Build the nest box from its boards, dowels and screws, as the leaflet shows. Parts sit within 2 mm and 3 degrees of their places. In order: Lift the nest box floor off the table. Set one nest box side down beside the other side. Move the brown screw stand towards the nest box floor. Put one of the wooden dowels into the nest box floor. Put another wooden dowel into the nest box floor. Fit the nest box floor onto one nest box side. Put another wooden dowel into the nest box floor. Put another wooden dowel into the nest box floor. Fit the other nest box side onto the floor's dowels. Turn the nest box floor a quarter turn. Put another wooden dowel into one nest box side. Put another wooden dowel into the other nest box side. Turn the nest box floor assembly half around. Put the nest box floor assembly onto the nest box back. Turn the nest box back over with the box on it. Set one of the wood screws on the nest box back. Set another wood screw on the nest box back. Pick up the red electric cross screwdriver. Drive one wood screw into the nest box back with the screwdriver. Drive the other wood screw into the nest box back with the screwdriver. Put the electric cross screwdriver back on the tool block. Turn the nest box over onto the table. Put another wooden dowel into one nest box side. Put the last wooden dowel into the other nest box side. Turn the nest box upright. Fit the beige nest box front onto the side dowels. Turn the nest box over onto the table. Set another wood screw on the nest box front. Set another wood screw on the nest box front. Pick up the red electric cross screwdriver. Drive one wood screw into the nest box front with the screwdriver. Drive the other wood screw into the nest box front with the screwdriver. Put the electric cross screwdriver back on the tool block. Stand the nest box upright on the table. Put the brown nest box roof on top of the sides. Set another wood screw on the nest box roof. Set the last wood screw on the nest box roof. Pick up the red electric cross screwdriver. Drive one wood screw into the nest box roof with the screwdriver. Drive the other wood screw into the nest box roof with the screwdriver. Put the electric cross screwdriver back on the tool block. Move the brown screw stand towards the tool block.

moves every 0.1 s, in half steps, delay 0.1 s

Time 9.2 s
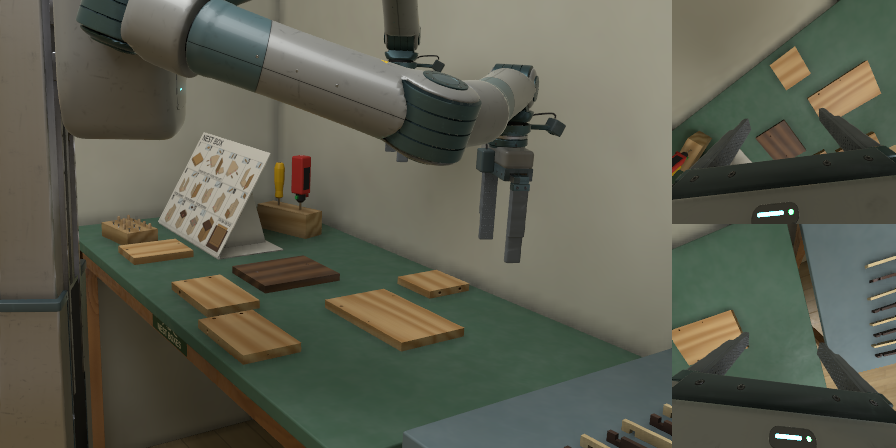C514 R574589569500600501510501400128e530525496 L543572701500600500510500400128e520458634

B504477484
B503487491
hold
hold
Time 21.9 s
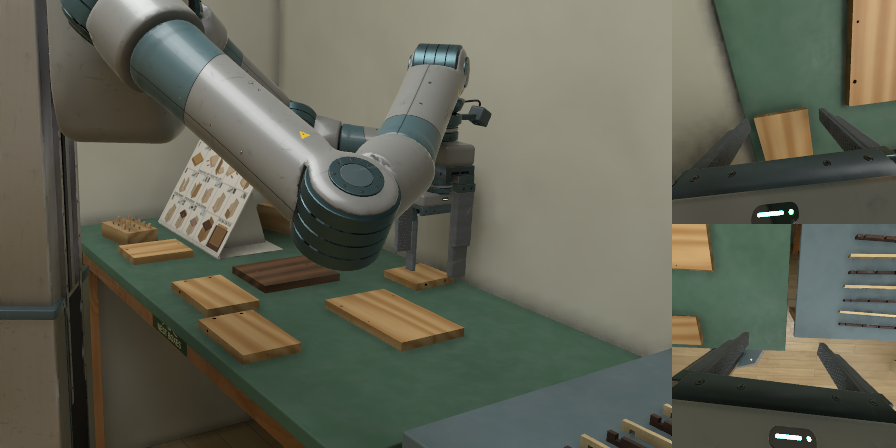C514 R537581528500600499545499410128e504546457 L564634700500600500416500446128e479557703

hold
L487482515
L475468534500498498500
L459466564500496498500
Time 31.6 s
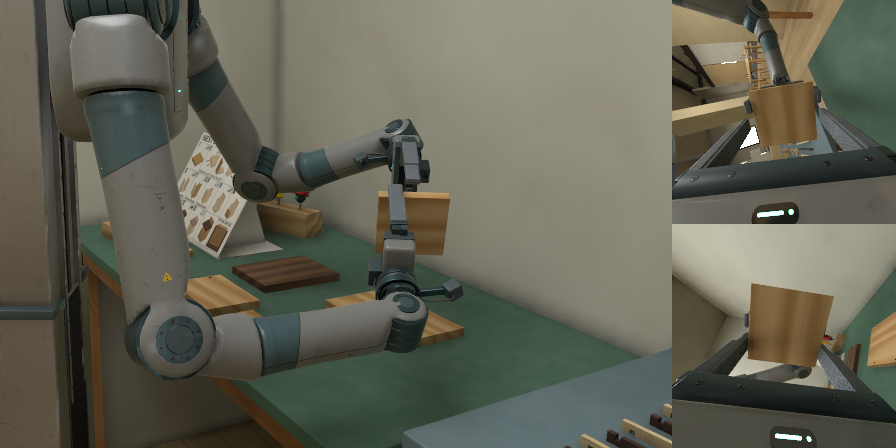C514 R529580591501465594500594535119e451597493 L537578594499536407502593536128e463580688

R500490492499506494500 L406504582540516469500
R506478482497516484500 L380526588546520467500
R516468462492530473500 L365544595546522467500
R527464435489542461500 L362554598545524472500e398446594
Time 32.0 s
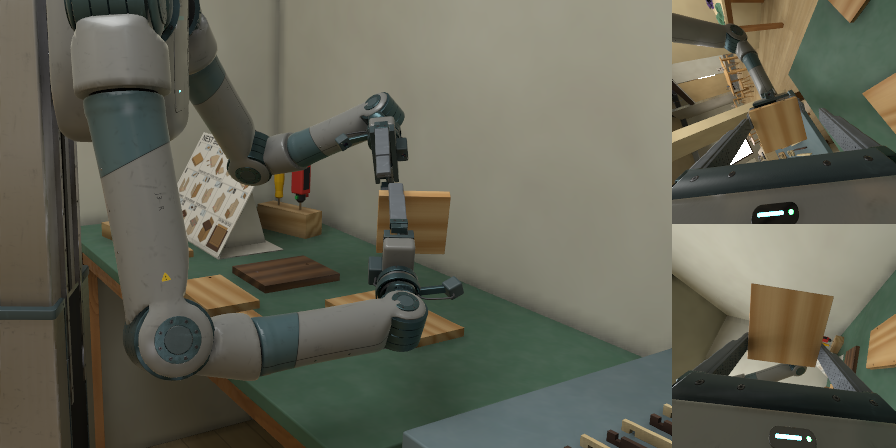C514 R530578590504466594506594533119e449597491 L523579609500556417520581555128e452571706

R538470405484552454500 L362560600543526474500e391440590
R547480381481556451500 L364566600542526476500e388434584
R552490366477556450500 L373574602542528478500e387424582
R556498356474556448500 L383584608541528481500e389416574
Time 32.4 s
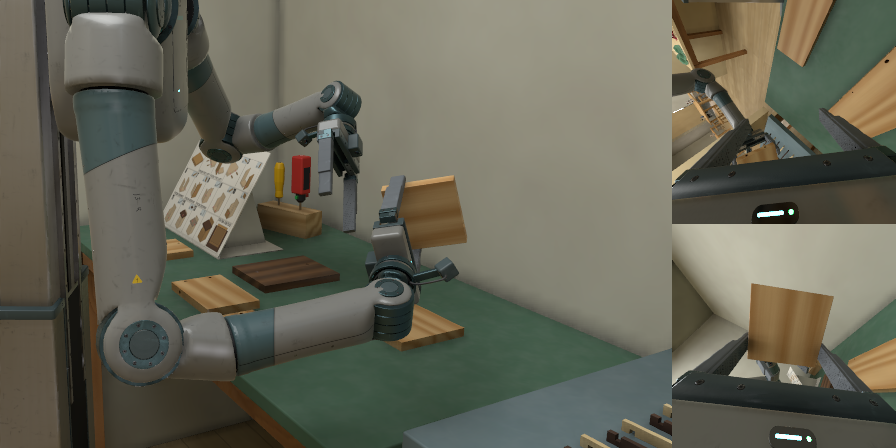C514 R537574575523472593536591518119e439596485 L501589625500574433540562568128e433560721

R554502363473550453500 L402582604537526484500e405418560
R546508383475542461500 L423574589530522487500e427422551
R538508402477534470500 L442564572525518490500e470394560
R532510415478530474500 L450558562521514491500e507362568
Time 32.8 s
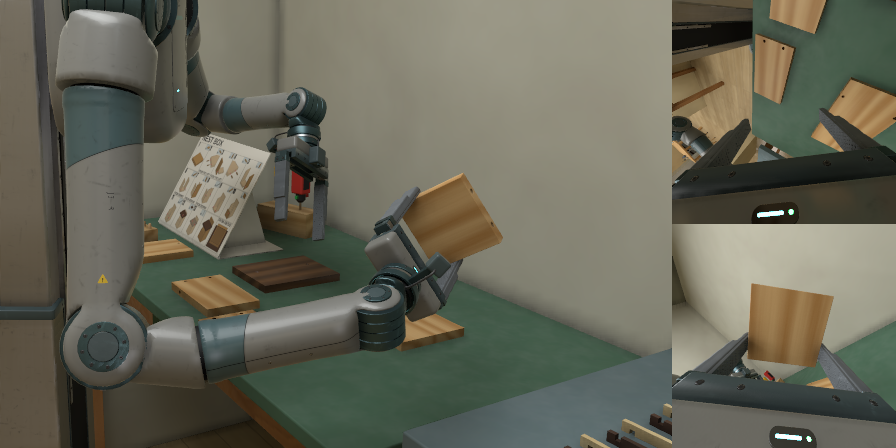C514 R545575554541478588560580493119e433595481 L486602641500586449554543572128e420546730

R532512413478530474500 L451558564521514493500e532344569
R535514406476530473500 L443562568521516493500e533358554
R537516400471532472500 L436564574523516493500e523382538
R540520387464534469500 L421572579525518492500e505414523
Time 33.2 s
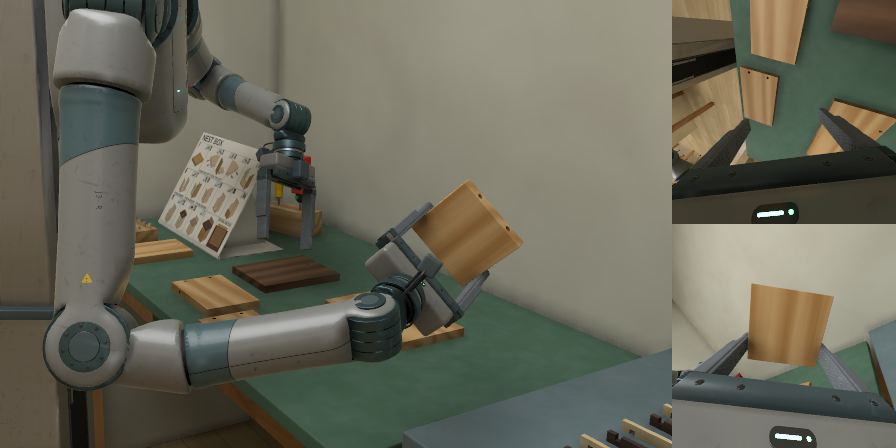C514 R551577540552482583568568472119e431594479 L478612652499591459562532571128e424523740

R545528371458540466500 L404582585529522492500
R549536360451542464500 L388590586533526493500
R552542355447544463500e494496493 L377592585537530492500
R549550362443542465500 L373578567539532493500
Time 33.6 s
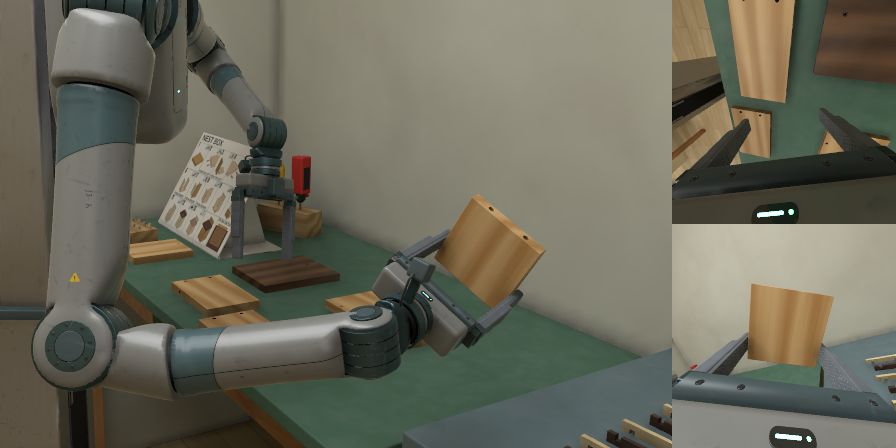C514 R558582520566489574570544444119e429594477 L463626665500597474572518567128e421516742

R546556375444542467500 L375554544540532495500
R535558400447536475500 L397526517534528497500
R525554429454530479500 L430508497526520498500
R513542458468520487500 L461500490516512498500
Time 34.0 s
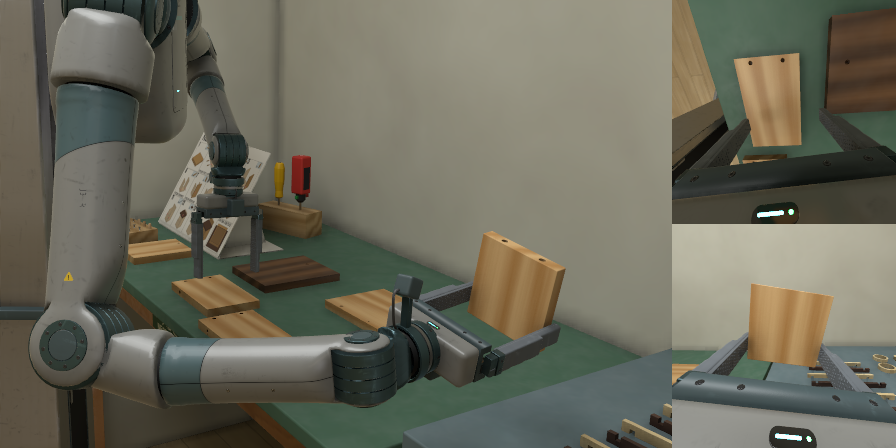C514 R566591500580497560560511421119e429594479 L444634672500600495583503556128e417520740

L482498492
hold
R500502498498502500500
hold
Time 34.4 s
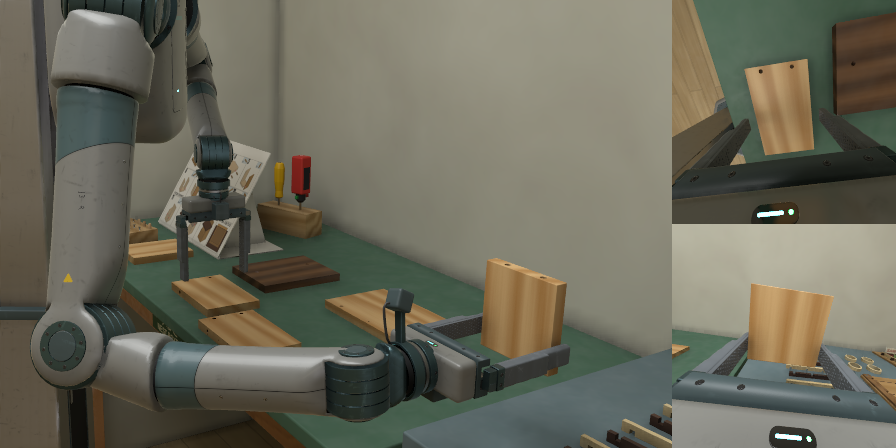C514 R567595497584500555555500416119e428595481 L441634671500600500585500553128e416523740

hold
hold
L500518498
L499538496
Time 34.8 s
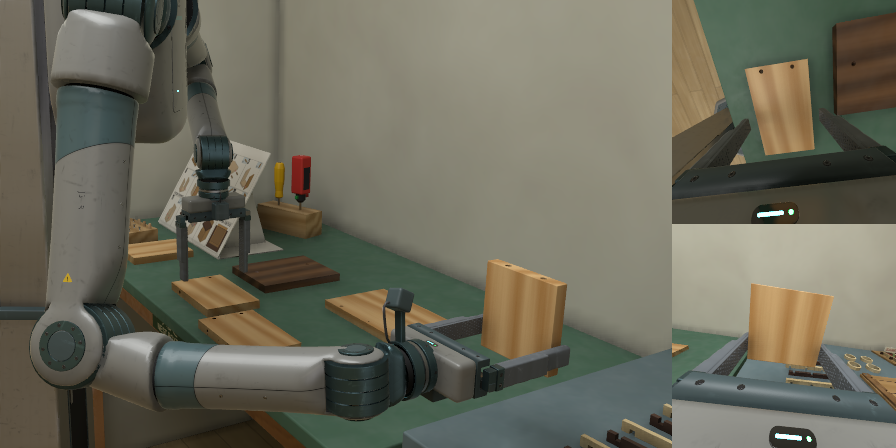C514 R567596497584500554554500416119e428595480 L441634671500600500585500553128e416524740

L497550497
L497550497
L498546498
L498540498
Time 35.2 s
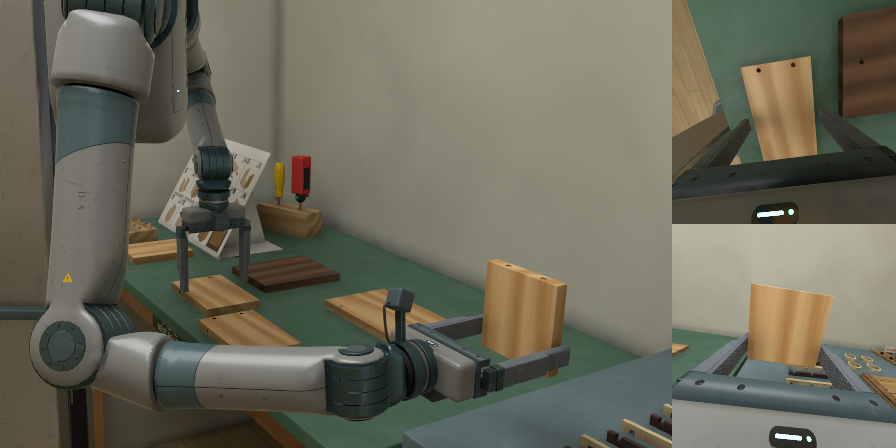C514 R567596497584500554554500416119e428595480 L441642671500600500585500553128e415530738

L498528500
hold
hold
hold
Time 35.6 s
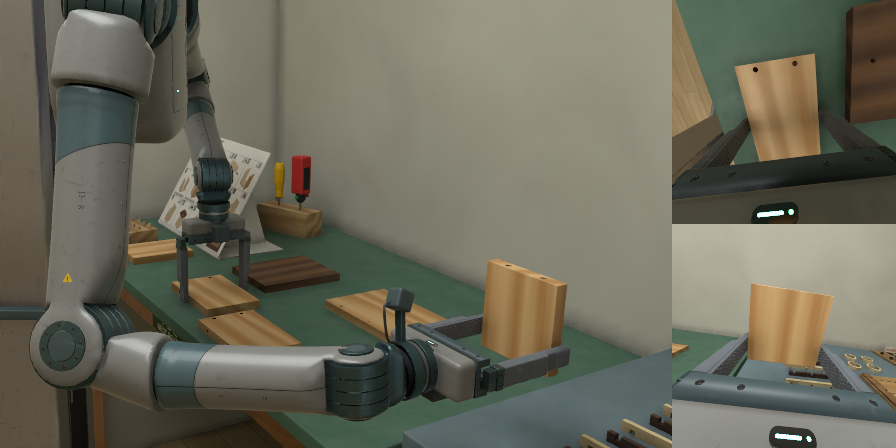C514 R567596497584500554554500416119e428595480 L441647671500600500585500553128e415532737

L498500498502500500460
L498500498502500500460
L498498498500500500460
L498498498500500500490
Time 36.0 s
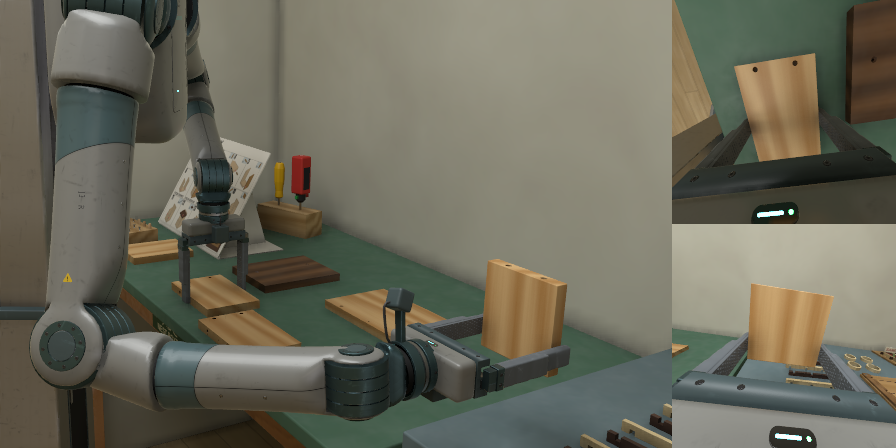C514 R567596497584500554554500416119e428595480 L441647671500600500585500553120e415532737

L500498500500500500490
L500498500500500500490
hold
hold
L498498498
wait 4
L498478498
L500458498
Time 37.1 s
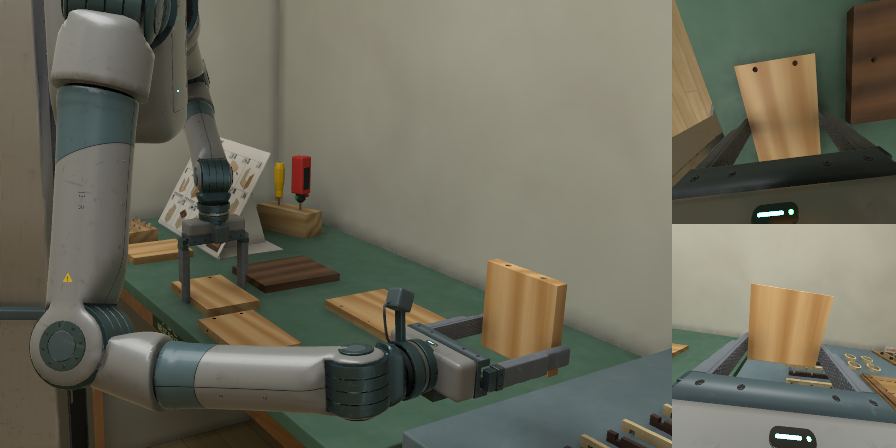C514 R567596497584500554554500416119e428595480 L441647671500600500585500553120e415532737

L500442500
L500440498
R498498498 L498456498
L498474498
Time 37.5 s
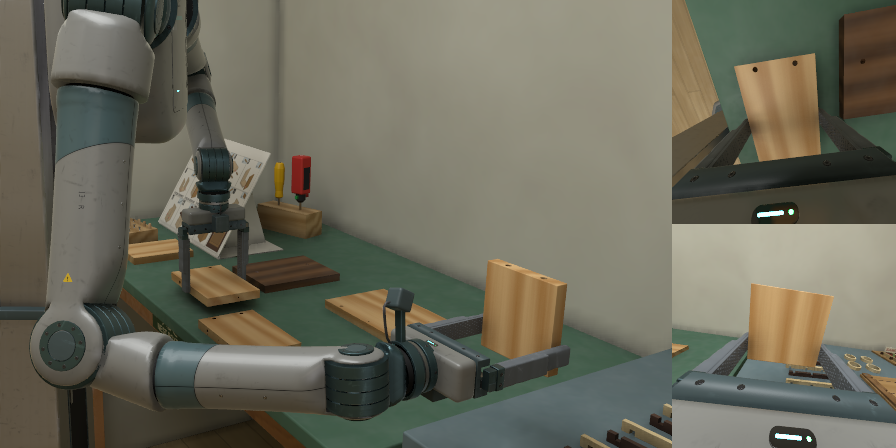C514 R567596497584500554554500416119e428595480 L441639671500600500585500553120e416526739

hold
hold
hold
hold
hold
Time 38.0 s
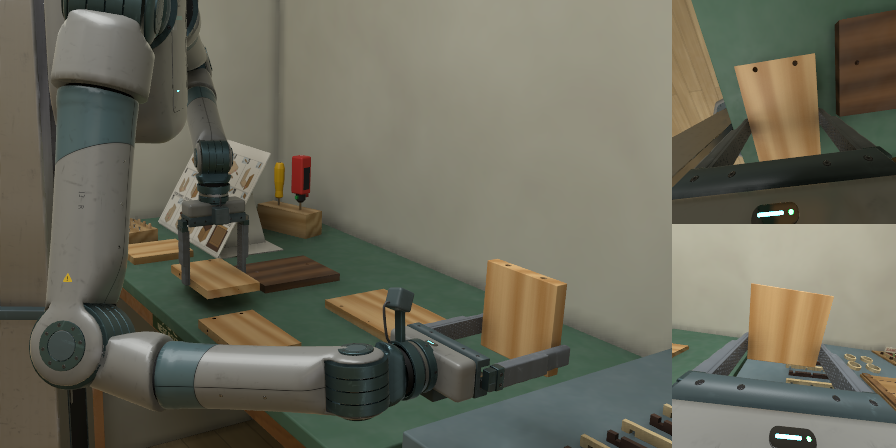C514 R567596497584500554554500416119e428595480 L441637671500600500585500553120e416525739

hold
L498500498
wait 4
B497501500
B489503500
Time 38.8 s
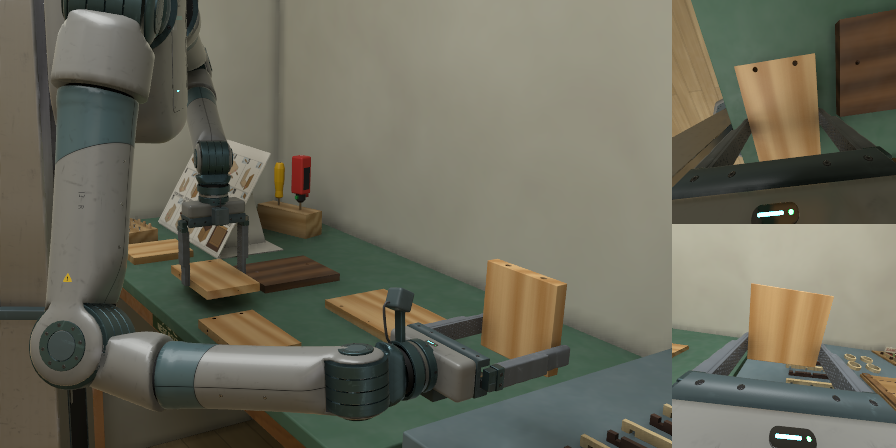C514 R567596497584500554554500416119e428595480 L441637671500600500585500553120e416526739

B476507499
R492494500500500498500 B463511499
B453514499
B445516500
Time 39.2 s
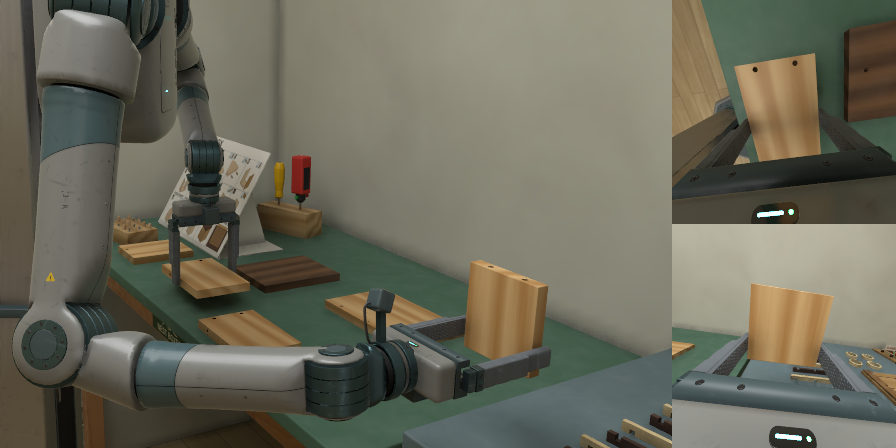C514 R556596499584500554554500416119e413595484 L430637673500600500585500553120e402525742

B440518500
B438519499
B439519499
B442517499
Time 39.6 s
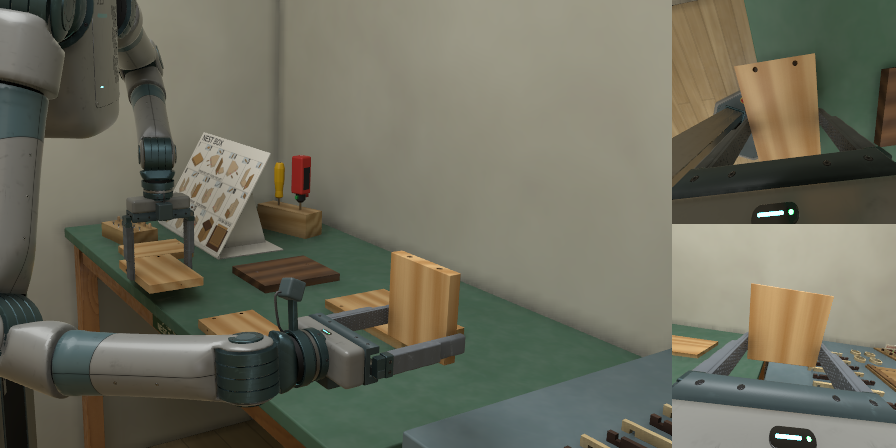C514 R529595505584500554554500416119e387595490 L404637679500600500585500553120e376526748

B449515500
B457513499
B468510500
R503502497 B480506500
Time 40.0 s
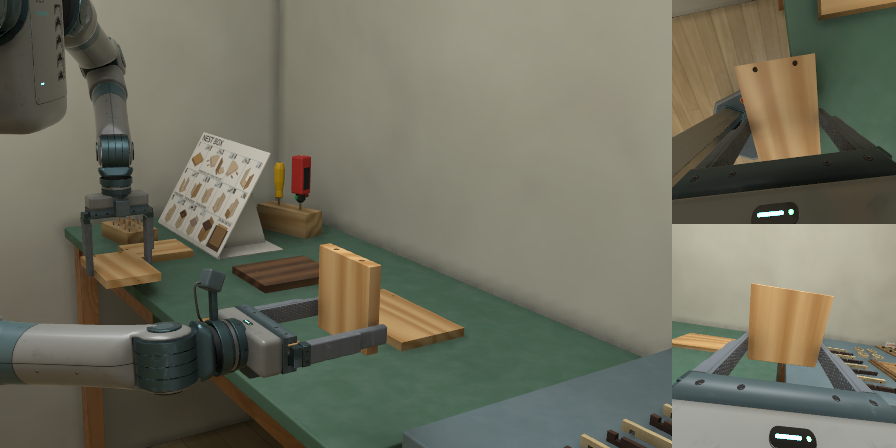C514 R508595509584500554554500416119e368595494 L382637684501600500585500552120e357526753

hold
hold
hold
hold
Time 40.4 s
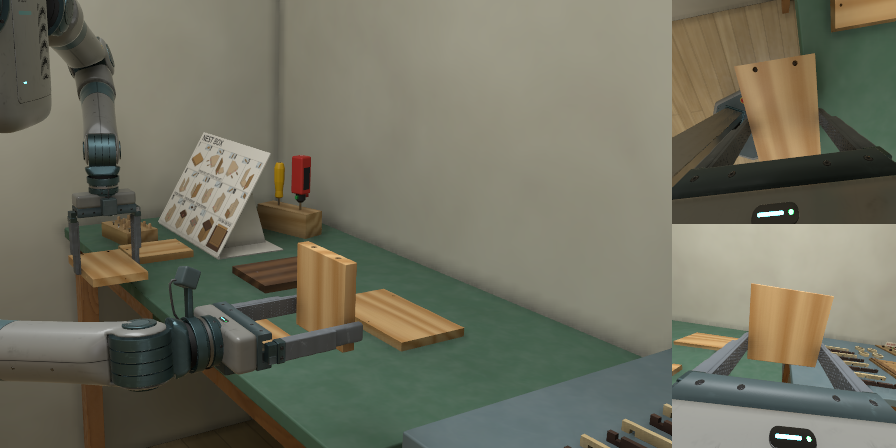C514 R505595510584500554554500416119e366595495 L379637685500600500585500552120e355526753

hold
hold
hold
hold
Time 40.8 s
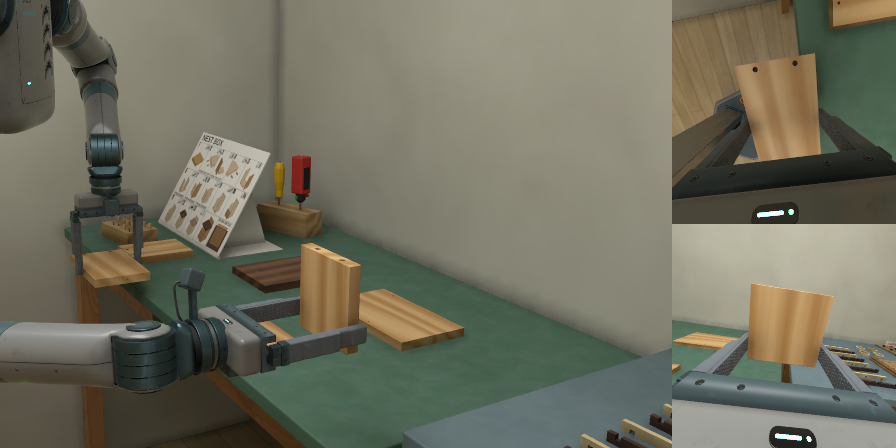C514 R505595510584500554554500416119e366595495 L380637685500600500585500552120e356526753

hold
hold
hold
hold
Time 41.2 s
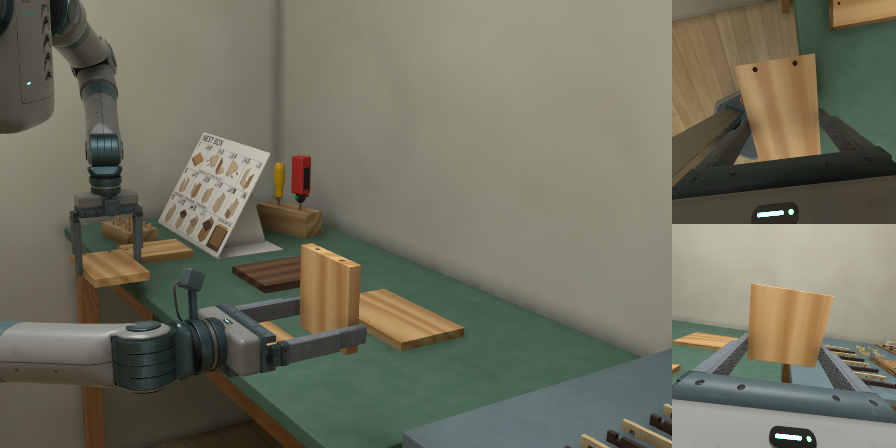C514 R505596510584500554554500416119e366595495 L380637685500600500585500552120e355526753

L516510500500490500500
L540522497500480500500
L574522473500470500500
L599510445500462500500
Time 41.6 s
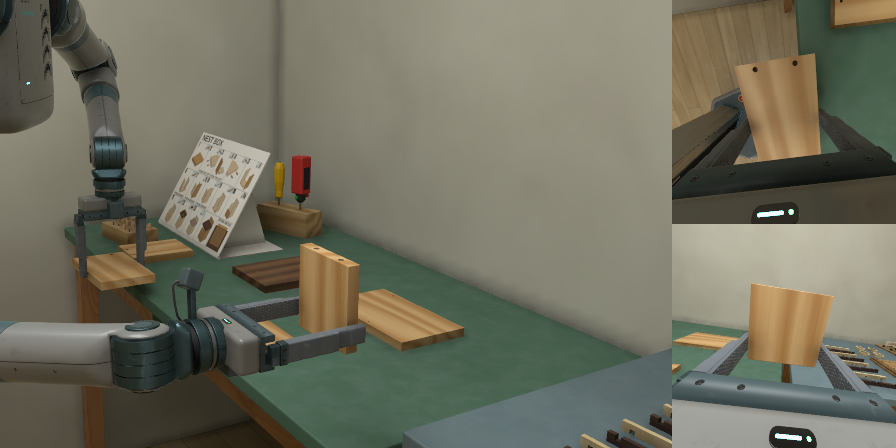C514 R505595510584500554554500416119e366595495 L383639685500600500582500558120e356527753

L612490414500460500500
L618476396500460498500
L613464383500460498500
L606454378500462498500
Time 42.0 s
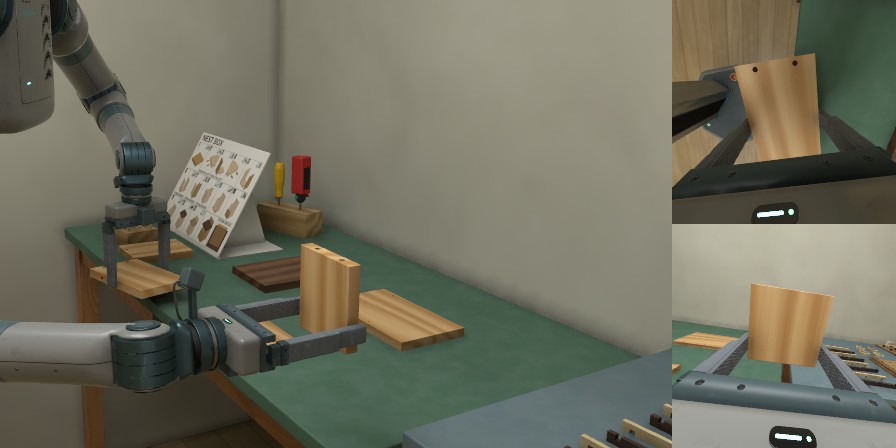C514 R505596510584500554554500416119e366595495 L401639672500600500567501574120e362544746

L601446373500462500500e590632390
L597444374500462500500
L601450373500460500500e613606371
L605460374500460498500e644568382
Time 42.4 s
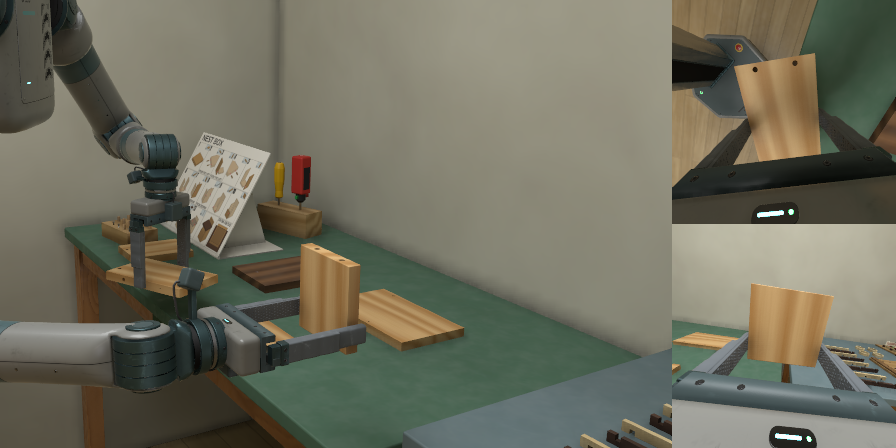C514 R505596510584500554554500416119e366595495 L420630650500600500546500589120e380570724

L612474377500460498500e660536391
L617484380500462498500e673502402
L618492384500464500500e660490401
L620494385500464500500e650478399
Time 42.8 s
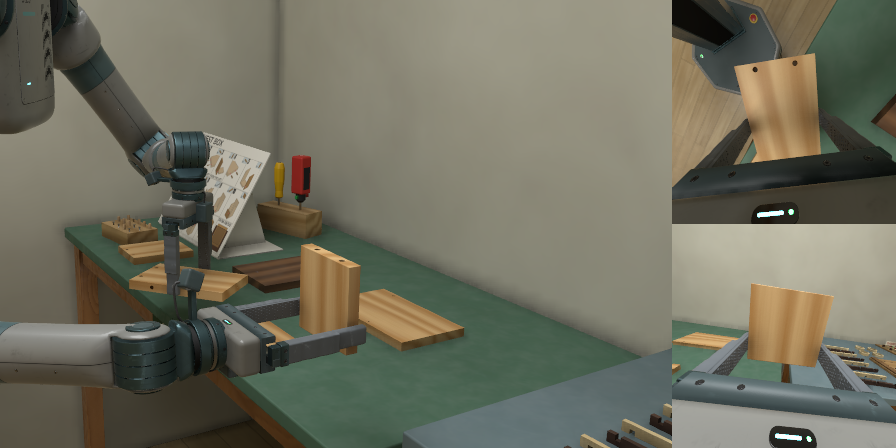C514 R505596510584500554554500416119e366595495 L439627630500600500526500597120e407574707

L620498385500464498500e625484390
L622498385500462498500
L620502385500462498500
L620504385498462498500
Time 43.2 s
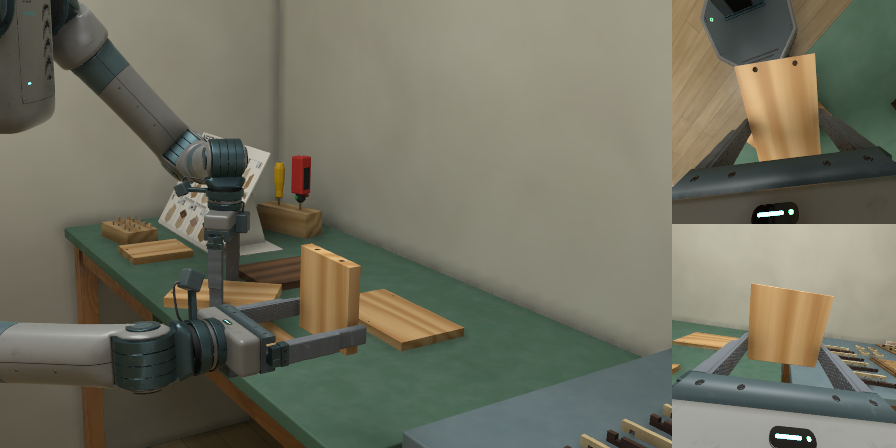C514 R505596510584500554554500416119e366595495 L459628611499600501505499600120e425572688

L620506385497462497500
L622508387497462497500
L620512387499460496500
L620514387500458498500
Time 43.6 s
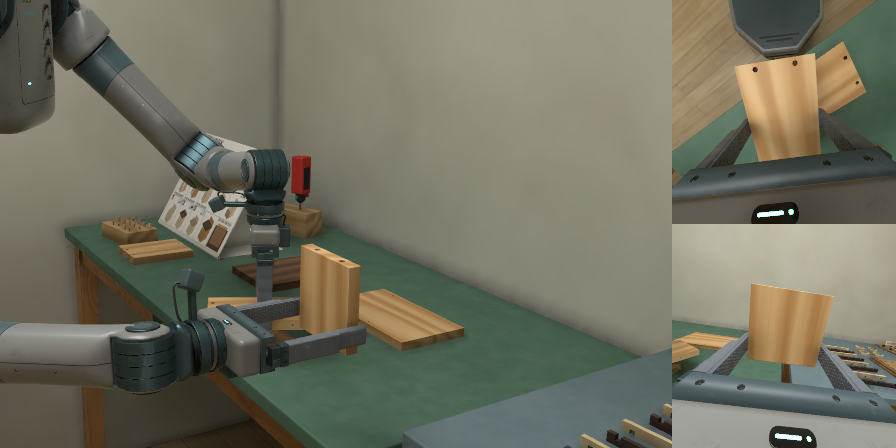C514 R505596510584500554554500416119e366595495 L479629593499600500483500599120e436570665

L619520388500456498500
L617526392499456496500
L602534406499456496500
L582540425499460496500
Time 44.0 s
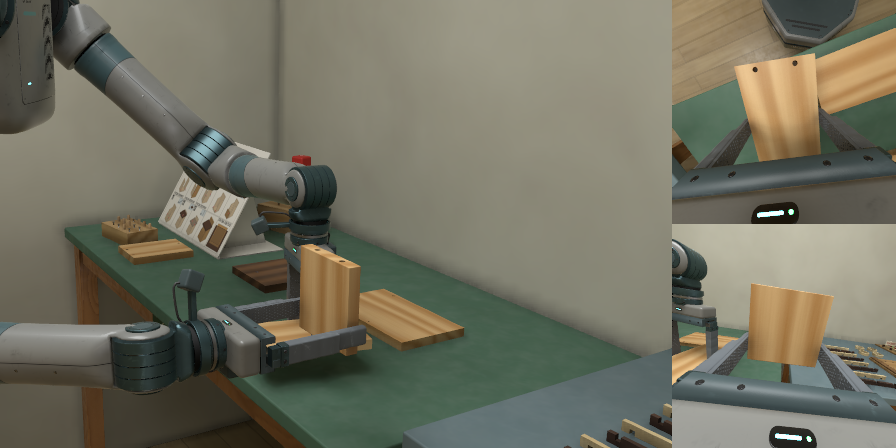C514 R505596510584500554554500416119e366595495 L498634574499600500460499592120e444563640

L551546452499468496500
L527548476499480496500
L509552494
L502550500
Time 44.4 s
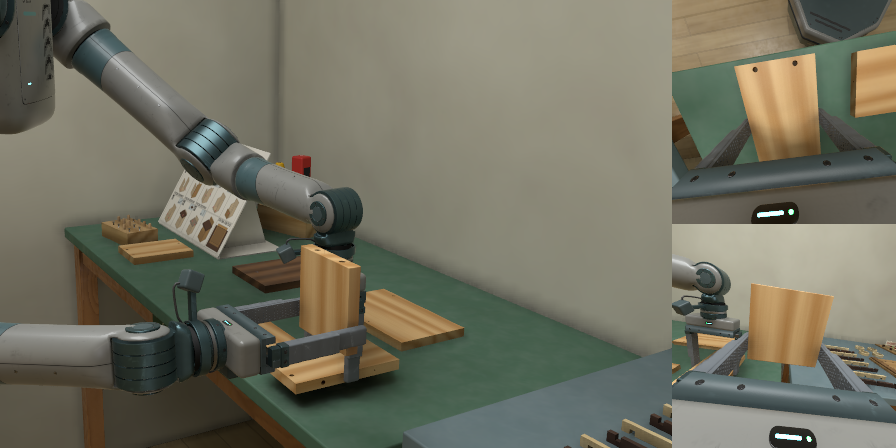C514 R505596510584500554554500416119e366595495 L505642568500600500447500585120e444559627

L499536504
hold
hold
L497498503500498500500
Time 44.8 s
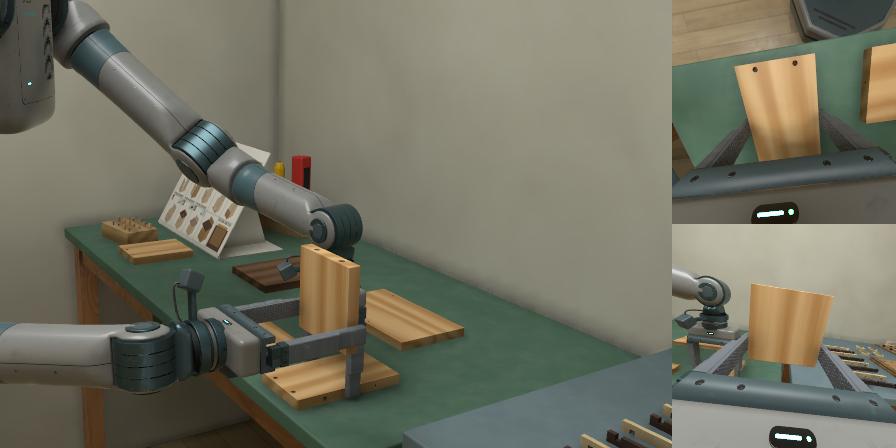C514 R505596510584500554554500416119e366595495 L505646568501600500447500585120e443559625

hold
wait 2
L498496500
L498498500500500500510
hold
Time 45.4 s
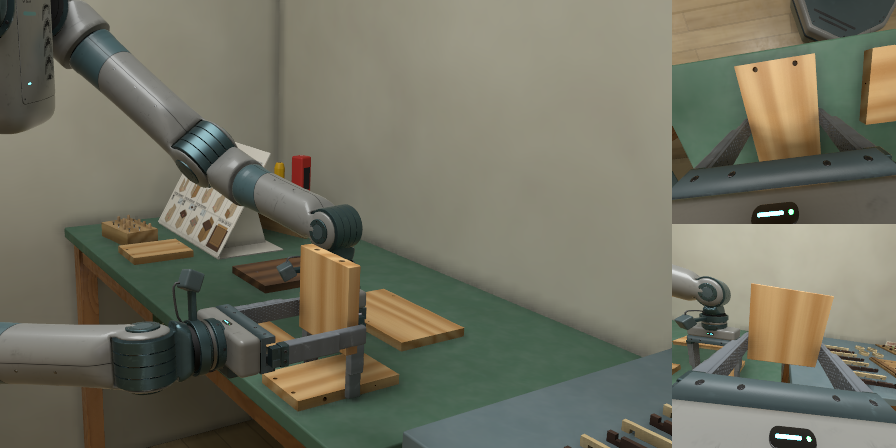C514 R505596510584500554554500416119e366595495 L505647568500600500446500584120e443559624

hold
hold
L497492503
L497468503
L495442507500502500500
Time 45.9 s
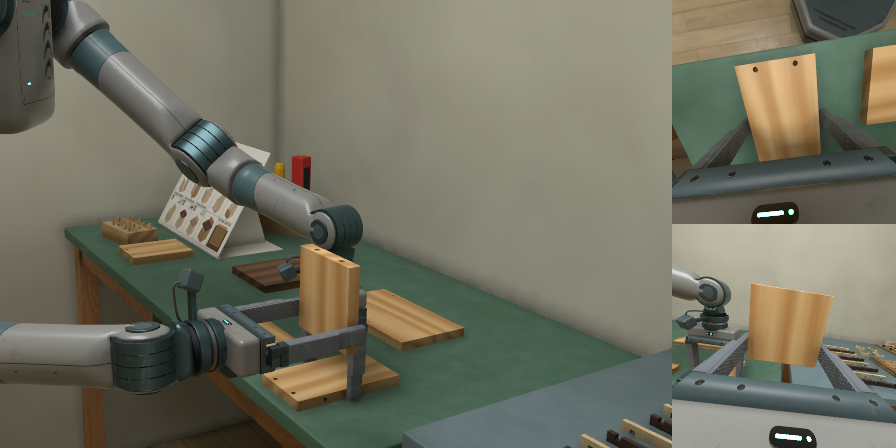C514 R505596510584500554554500416119e366595495 L505646568500600500446500584128e443559625

L485426526500510500500
L468426550500520500500
L445438586500526500500
L427452613500530500497
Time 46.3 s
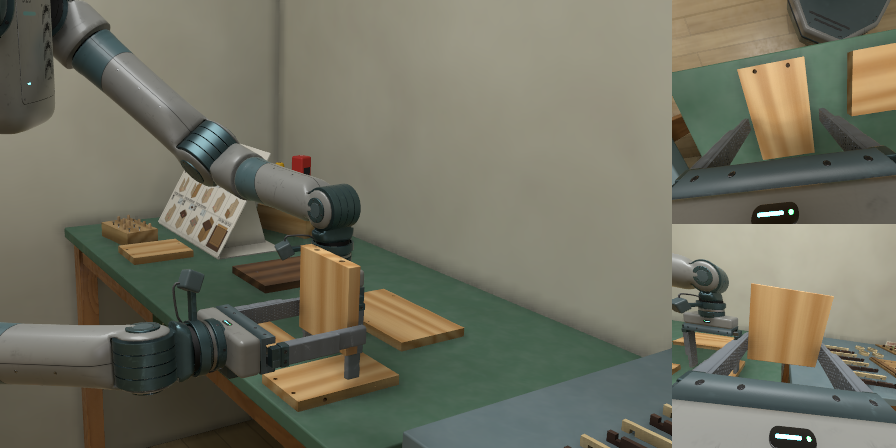C514 R505596510584500554554500416119e366595495 L502636572501600500451500587128e444563638

L413462634500530502500
L405470644500530502497
L403476646500528502500
L402480649500528502500e441522659
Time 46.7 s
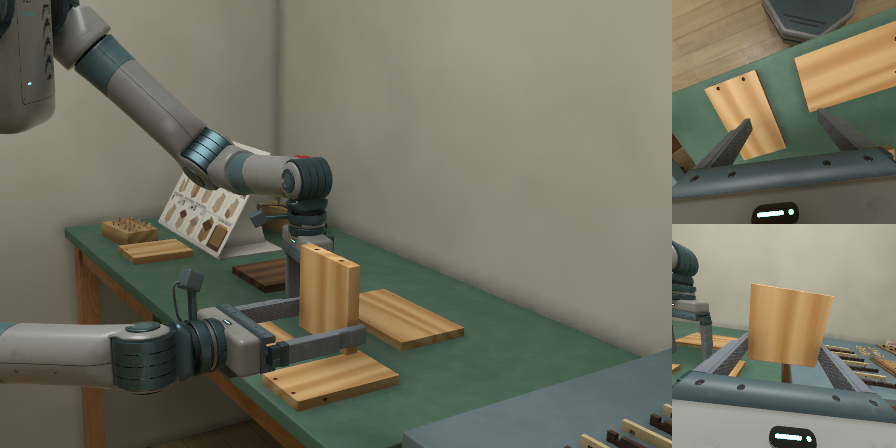C514 R505596510584500554554500416119e366595495 L490629592502600500466501594122e438569665

L402482649501526504500
L402484651501526504496
L402486649501524504500
L402486649500524502500
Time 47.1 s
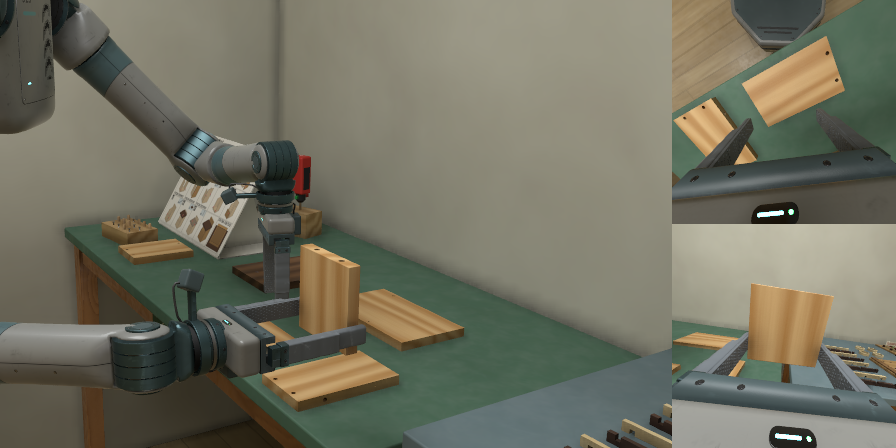C514 R505596510584500554554500416119e366595495 L475626616501600500480501598118e427570690

L402486649500524502500
L402488651500524502497e405462646
L404490648500524502500
L404490648500524502500
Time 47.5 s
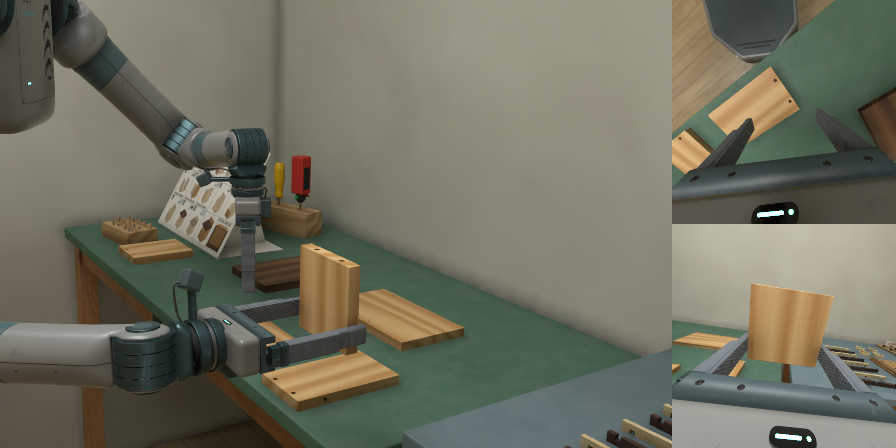C514 R505596510584500554554500416119e366595495 L459624640501600500493501600115e412565715

L404490648500524502500
L405490646500522502500
L405492646500522502500
L405492646500522502496
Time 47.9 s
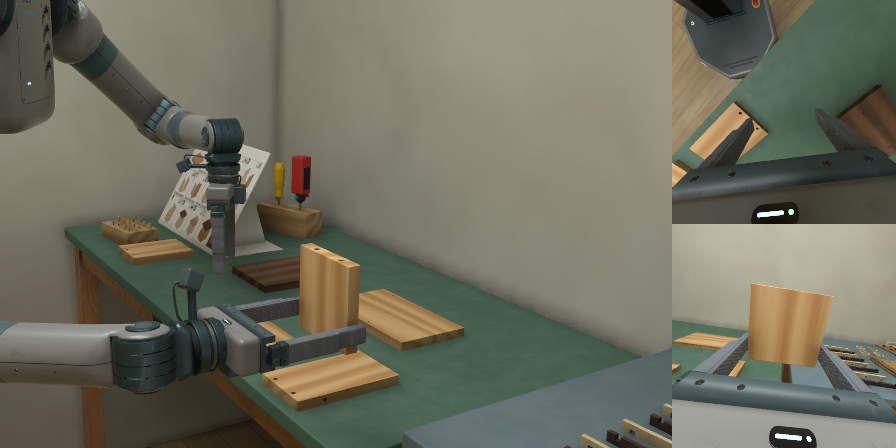C514 R505596510584500554554500416119e366595495 L444623664501600499507500600115e393551736

L405492646500522500500
L405492646500524500497
L405494646500524500500
L405494644500524502500
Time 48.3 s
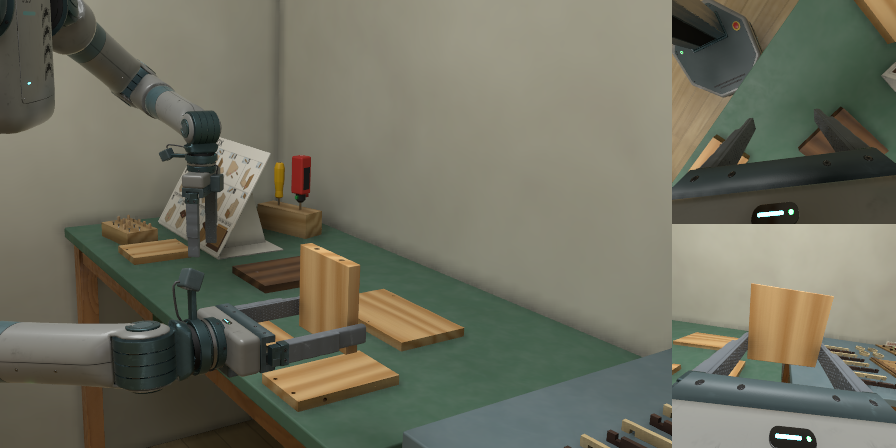C514 R505595510584500554554500416119e366595495 L429623687501600499519501598110e375528752

L405494646502522500500
L405494646502522500497
L405496646502522500500
L409496643500522500500
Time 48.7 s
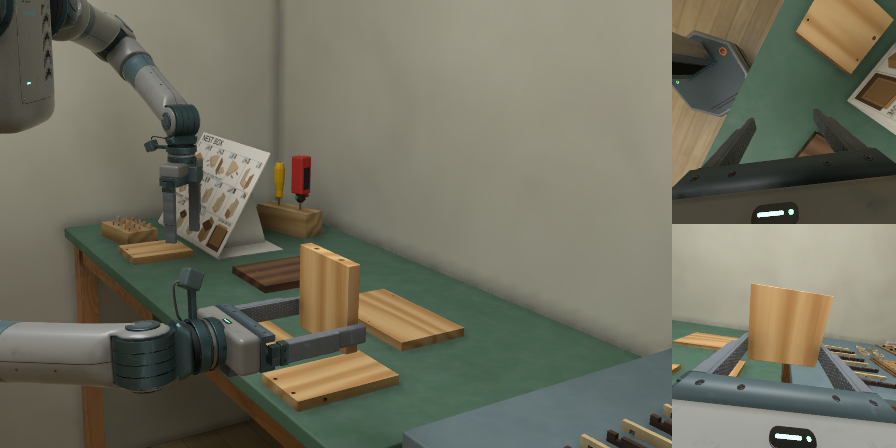C514 R505595510584500554554500416119e366595495 L414622711500600500532500595107e362502758

L419498624500520500500
L433496605500518500500
L443498586500514500500
L449498577502512500497e503444495
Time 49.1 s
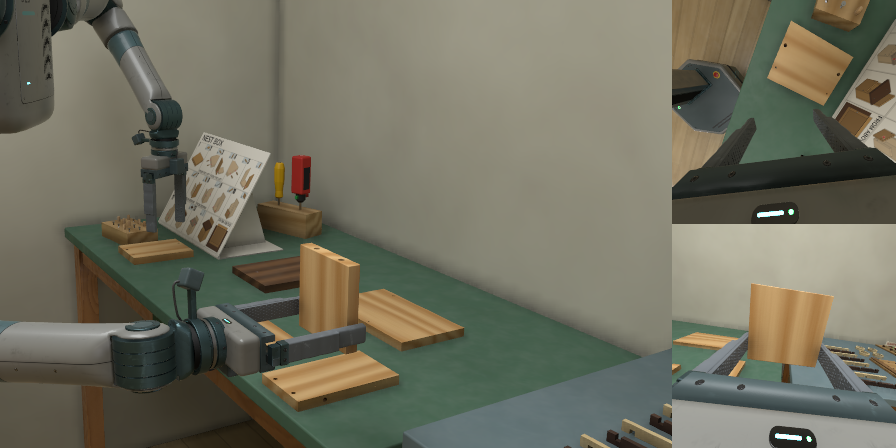C514 R505595510584500554554500416119e366595495 L402622731500600499543500591107e357486758

L459498562502510500500e521450495
L466498549502508500500e540454495
L472500539500506500500e542464495
L476500532500506500500e544470494
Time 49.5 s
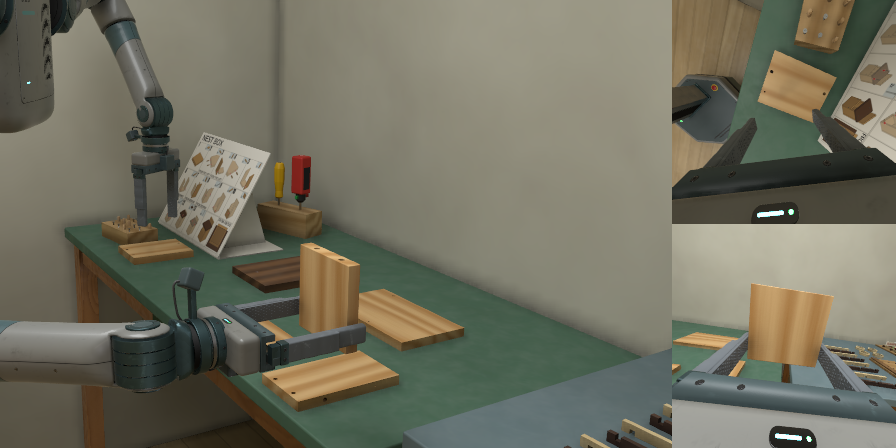C514 R505595510584500554554500416119e366595495 L395622741500600500547500588104e362478757

L478500531500506500500e544474494
L478498531500506500500e546474494
L476498532500506500500e538480494
L477500534500506500500e536484494
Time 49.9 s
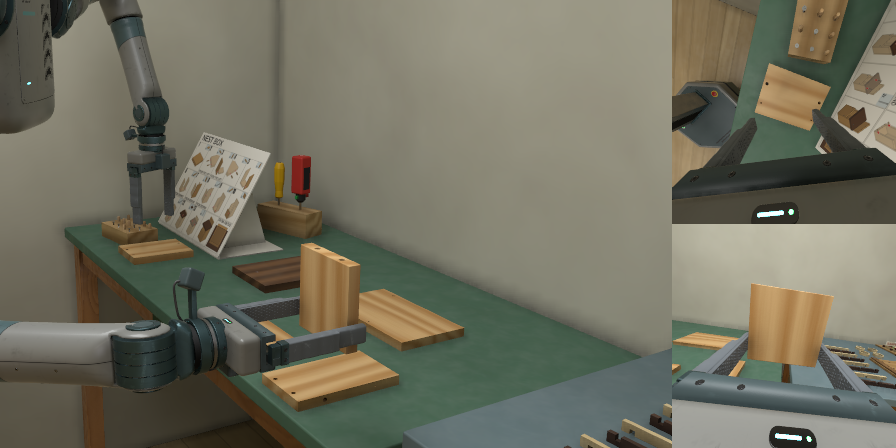C514 R505595510584500554554500416119e366595495 L392623747500600500550500586104e368474756

L468500548500508500500e547482492
L452502572502514500500e563484490
L437504596502518500497
L423508613500522500500
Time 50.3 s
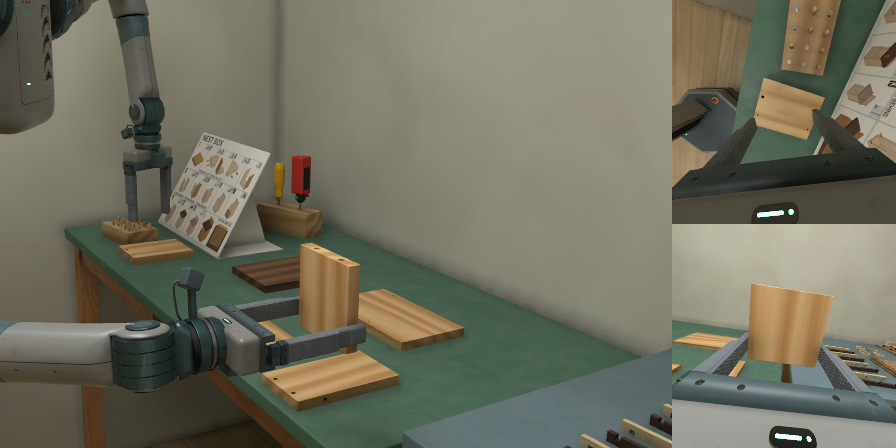C514 R505595510584500554554500416119e366595495 L386623756501600500555500584104e377471755

L414512628500526500500e519532504
L411518632500530500500e482542510
L415524625500532500500e451558517
L433536595500528502500e444562516
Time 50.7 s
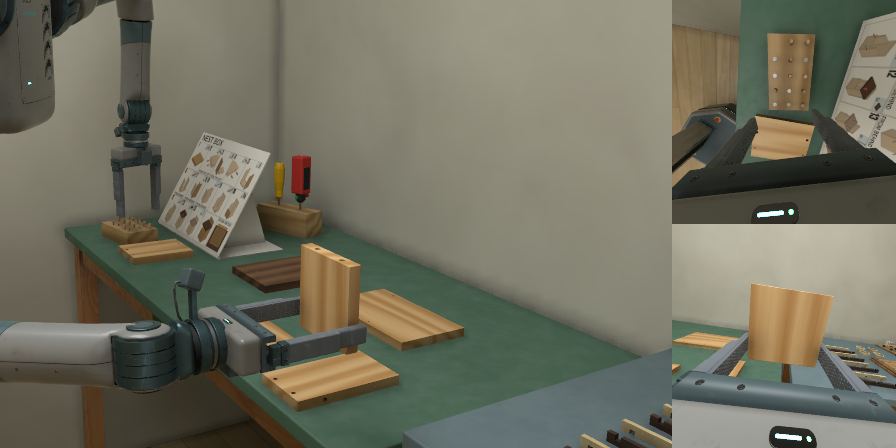C514 R505596510584500554554500416119e366595495 L374626776501600499567500575101e377478756

L456542561502522502500
L476534530
hold
hold
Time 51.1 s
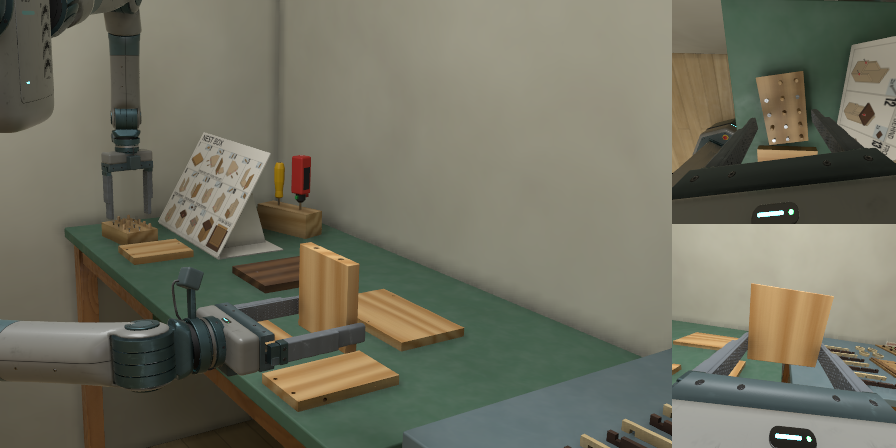C514 R505595510584500554554500416119e366595495 L366632787500600499575500566101e371485757

hold
hold
hold
hold
hold
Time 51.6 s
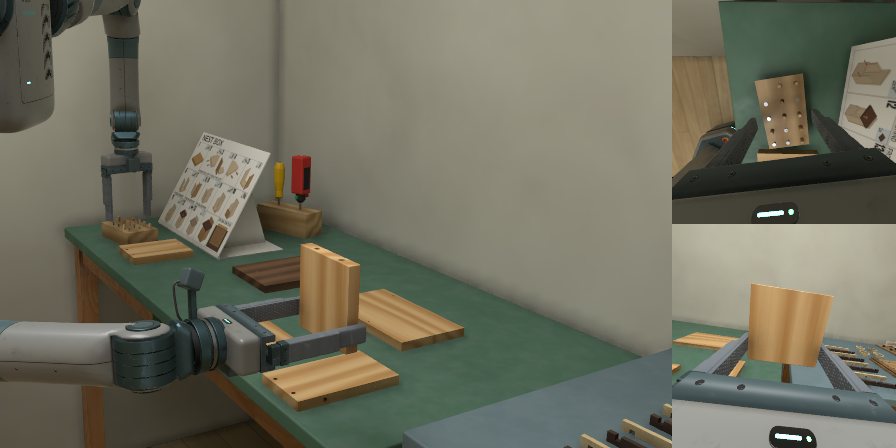C514 R505595510584500554554500416119e366595495 L366633787500600500575500566101e371485757

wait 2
L500516498
L500534498e480538504
L498546498e473550506
L498548500e466548505
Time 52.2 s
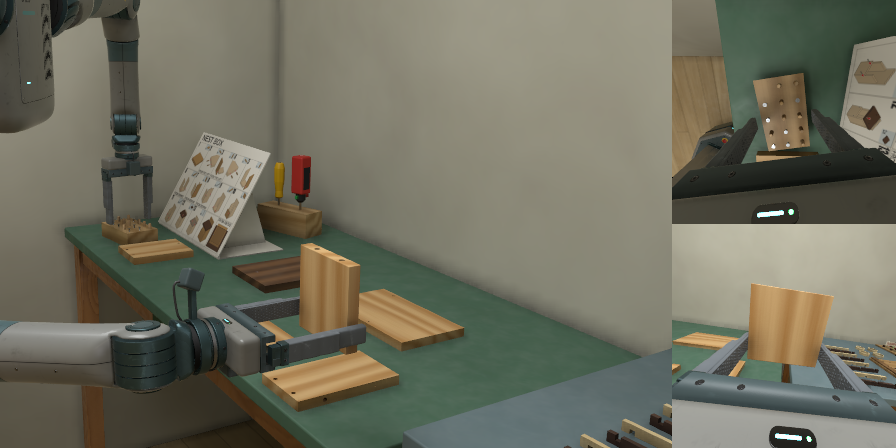C514 R505596510584500554554500416119e366595495 L367637787500600500575500566101e369490758

L498544498e466546501
L500538498
L500526498
hold
